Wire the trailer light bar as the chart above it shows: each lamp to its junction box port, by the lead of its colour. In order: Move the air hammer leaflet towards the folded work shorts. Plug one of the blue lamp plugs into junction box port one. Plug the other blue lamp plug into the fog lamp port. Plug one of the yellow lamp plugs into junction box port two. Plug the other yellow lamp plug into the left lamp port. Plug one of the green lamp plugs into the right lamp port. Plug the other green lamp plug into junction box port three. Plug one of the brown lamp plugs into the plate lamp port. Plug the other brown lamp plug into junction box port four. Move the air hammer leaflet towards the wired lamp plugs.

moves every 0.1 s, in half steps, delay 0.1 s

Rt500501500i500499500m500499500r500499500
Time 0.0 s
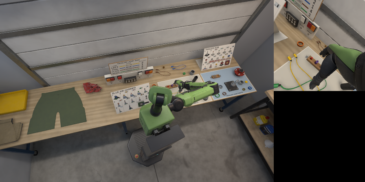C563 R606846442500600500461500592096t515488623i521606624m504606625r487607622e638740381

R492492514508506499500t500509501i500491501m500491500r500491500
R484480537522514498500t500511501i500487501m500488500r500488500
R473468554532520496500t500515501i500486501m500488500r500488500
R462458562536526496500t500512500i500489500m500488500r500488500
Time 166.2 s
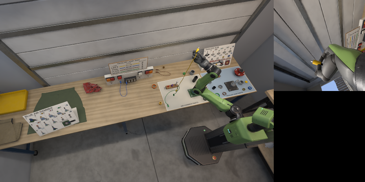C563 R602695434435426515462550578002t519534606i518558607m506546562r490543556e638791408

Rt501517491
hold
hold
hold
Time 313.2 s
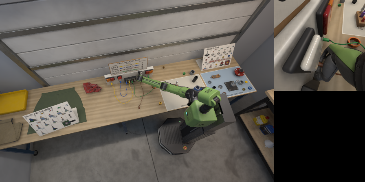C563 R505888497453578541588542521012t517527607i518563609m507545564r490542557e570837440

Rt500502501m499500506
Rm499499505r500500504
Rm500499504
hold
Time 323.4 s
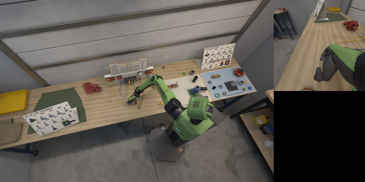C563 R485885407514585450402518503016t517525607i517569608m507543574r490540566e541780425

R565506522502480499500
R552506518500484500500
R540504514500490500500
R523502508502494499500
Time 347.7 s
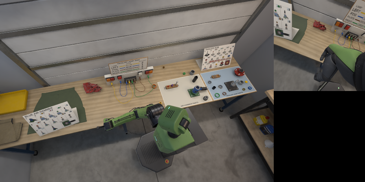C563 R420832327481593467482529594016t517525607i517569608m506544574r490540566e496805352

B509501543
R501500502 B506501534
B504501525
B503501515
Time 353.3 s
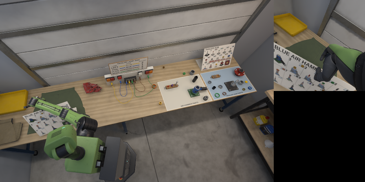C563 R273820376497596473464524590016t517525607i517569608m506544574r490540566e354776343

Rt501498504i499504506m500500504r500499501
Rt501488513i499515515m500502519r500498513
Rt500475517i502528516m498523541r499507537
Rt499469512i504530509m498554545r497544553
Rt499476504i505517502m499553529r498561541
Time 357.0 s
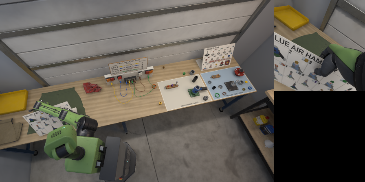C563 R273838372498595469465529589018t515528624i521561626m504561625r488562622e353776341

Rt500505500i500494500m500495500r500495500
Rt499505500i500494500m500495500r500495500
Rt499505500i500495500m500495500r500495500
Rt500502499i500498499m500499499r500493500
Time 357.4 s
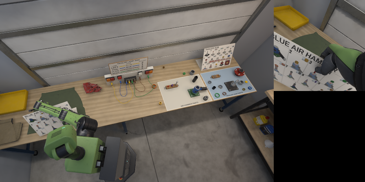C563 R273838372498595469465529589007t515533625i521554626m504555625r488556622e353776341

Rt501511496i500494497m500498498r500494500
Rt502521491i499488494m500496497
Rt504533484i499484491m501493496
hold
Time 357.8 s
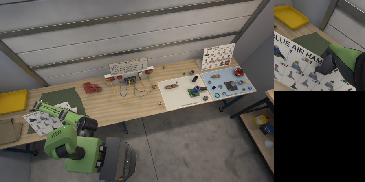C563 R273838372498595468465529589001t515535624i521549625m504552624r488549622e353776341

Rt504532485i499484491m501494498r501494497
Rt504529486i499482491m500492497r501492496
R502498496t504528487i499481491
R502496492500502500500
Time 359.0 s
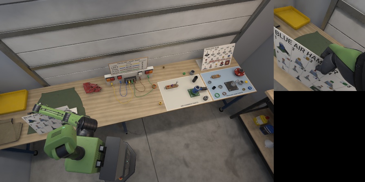C563 R276833363498594467465530589000t516538623i521550625m504549623r487548621e358784337

R517466459
R513454466496500498500
R507448477
R502448487
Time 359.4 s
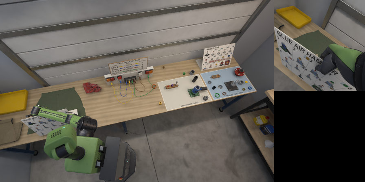C563 R280826354499594465465532588000t516538623i521550625m504549623r487547621e361788335

R500452496
R498456499t502530486m501493496
R498470499500500500500
R501486498
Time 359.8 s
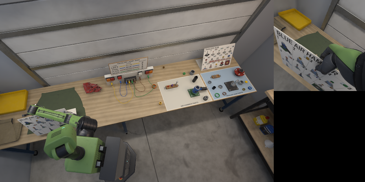C563 R280816353499594465466533588000t516538624i521550625m504549623r487547621e359786335

hold
hold
hold
B497500504
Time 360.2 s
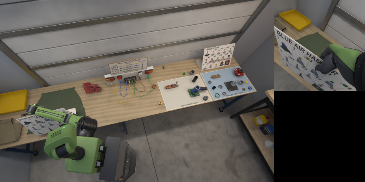C563 R280815353499594465466532588000t516538624i521551625m505549623r487547621e359786335

B489500512
R501496498 B478500523
R505494496 B467499533
R507492495 B457498543
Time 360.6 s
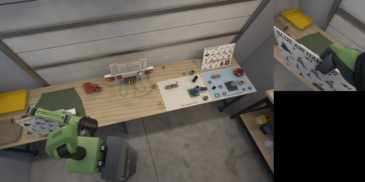C563 R281816348500594465463533587000t516538624i521551625m505549623r487547621e361786333

B449498551
R504496498 B442497557
B437497564
R501498498 B433496568
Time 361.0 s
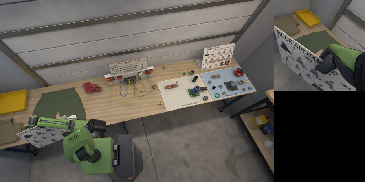C563 R291815325505594465450533581000t516538624i521551625m505549623r487547621e372786321

Rt501529486m500492495 B431496570
B430495571
B431496570
R500498500 B434496567
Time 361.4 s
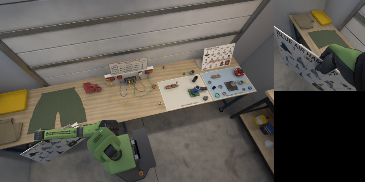C563 R311815295512594467435533569000t516538624i521550625m505549623r487547621e391786309

B439496561
B445497556
R497500499 B452498546
B462498538
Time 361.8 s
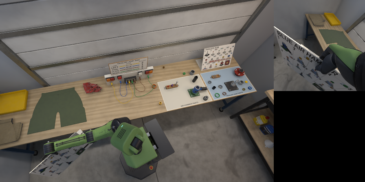C563 R334815273518594470423533555000t516538624i521550625m505549623r487546621e409786301

B472499529
B482499518
R494502501 B491499506
B494499497
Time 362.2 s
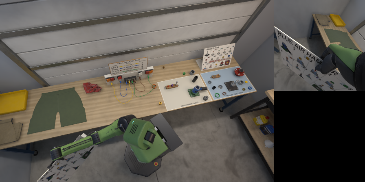C563 R346814265520594471419532549000t516538624i521550625m505549623r487546621e419786299

B489499488
B478500479
B468500467
R511490508 B460501457
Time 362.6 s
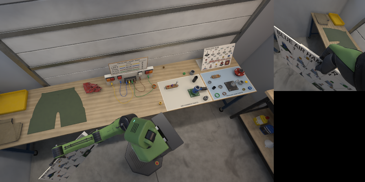C563 R349816271520594471420533551000t516538624i521550625m505549623r487546621e424786304

B452502449
B445503443
B439503438
B434504434
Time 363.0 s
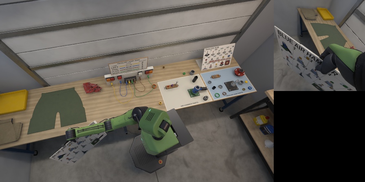C563 R366815304516594469428533561000t516538624i521551625m505549623r487546621e444786326

R506494501t500529486m500492495r501497499 B431505430
B429505428
B429505429
B429505430
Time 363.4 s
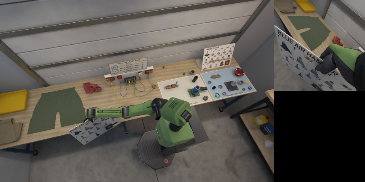C563 R393815341510594467439532572000t516538624i521550625m503548623r488546621e479786352

B431505432
B434505436
B437504440
B443504447
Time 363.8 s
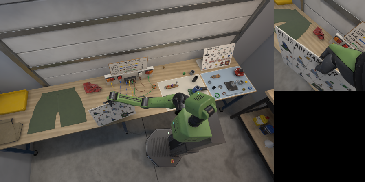C563 R434815378503594465455532583000t516538624i521550625m502548622r488546621e519786372

R499498497 B451503454
B459502461
B466502470
R493502497 B475502477
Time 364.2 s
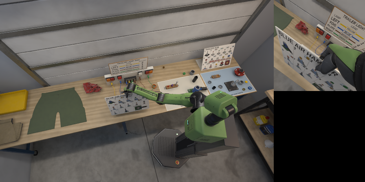C563 R473814402497594465469532590000t516538624i521551625m502548622r488546621e550786381

B485501487
hold
R493500497t499529486m503492495r500498499
hold
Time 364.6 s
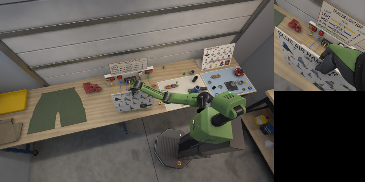C563 R485815407495594465473532591000t516538624i521551625m502548622r488546621e561786383

hold
hold
hold
R502498501i498483491m497491494r502496498
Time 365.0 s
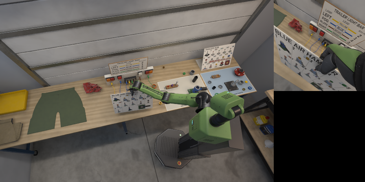C563 R483815407496594465473533591000t516537624i521550625m508549623r487547621e560786383

hold
hold
Rm497490494r500498499
hold
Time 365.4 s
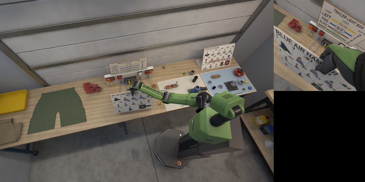C563 R484815407496594465473533591000t516537624i521550625m508549622r488546621e561786383

R505506498
R508518497
R508536497
R503548497
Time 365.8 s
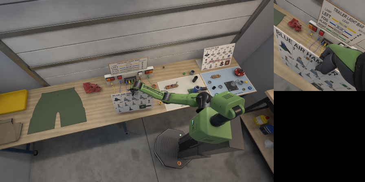C563 R485817407496594465474532591000t515537624i521550625m507549622r488547621e562787383

R500554506
R494550519502500501500t500530486i498483492r501496498
R488540534504500502500
R486530544504500502500
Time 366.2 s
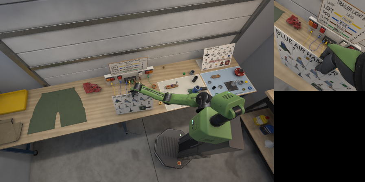C563 R485828409496594466474532591000t515537624i521550625m507549622r488547621e564789382

R487522549506500502500
R489518549
R491514544504500502500
R492512536m499489493
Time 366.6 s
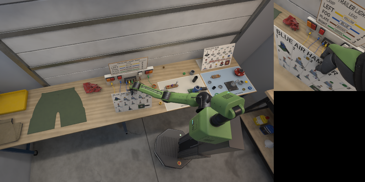C563 R481834419495595468473529592000t515537624i520550625m507549622r488547621e561784385

R495512528
R497510523502500501500
R501508518m501492495
R500506515
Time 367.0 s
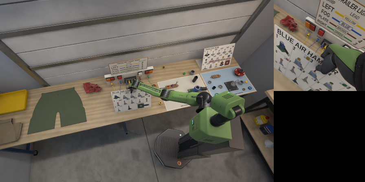C563 R479837425495595469473528592000t515538624i520550625m503549622r488547621e558780388

R503504510
hold
hold
R501502503
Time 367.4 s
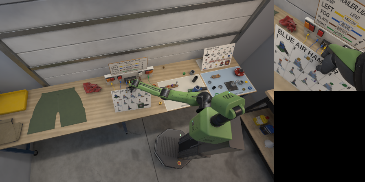C563 R479837427495595470473528592000t515538624i520550625m502549622r488547621e557778388

hold
Rt501528487i499483492r501496498
Rt500514495i500492497m501496498r500498499
R501504498t500499500i500501500m500501500r500501500
Rt500498500i500502500m500502500r500502500
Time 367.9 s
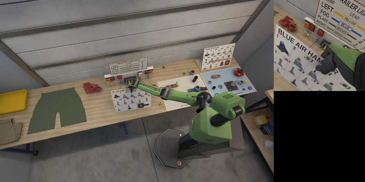C563 R479837427495595470473528592000t515538624i520550625m502549622r488547621e557778388

Rt500498500i500503500m500503500r500503500
Rt500497500i500503500m499504500r500504500
Rt500492500i500512500m499510501r500511500
Rt500485500i500514499m499513501r500519501
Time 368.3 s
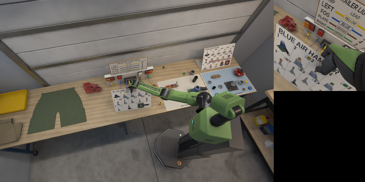C563 R479838427495595470473528592003t515535624i521553625m502551623r488550621e557779388

Rt500482500i500517500m500517502r498524501
Rt500488500i500516500m502516501r499518500
Rm502511501r500509499
Rm502507501r501504499
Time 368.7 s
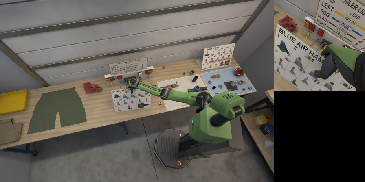C563 R479838427495595470473528592040t514517624i521572625m502571625r486574622e557779388

hold
hold
hold
R496486509501502503500
R491464522503504503500
